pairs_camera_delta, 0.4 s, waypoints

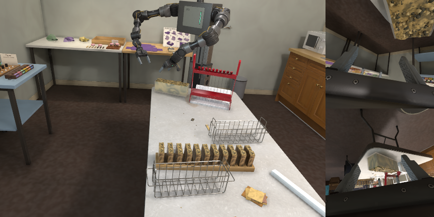R -168 -440 2161, 40 91 -10, 74 -25 62, 92. L 17 -337 1983, -50 41 76, -75 25 -62, 92. Base. Camera 750, 7 -89 -44

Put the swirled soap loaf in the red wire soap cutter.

R: position x=+1 y=+0 z=-1 | L: position x=+1 y=+0 z=+0 rotation rx=+0.0 ry=+0.0 rz=+0.1 | base forward=+6 left=+1 turn_left=+13.4
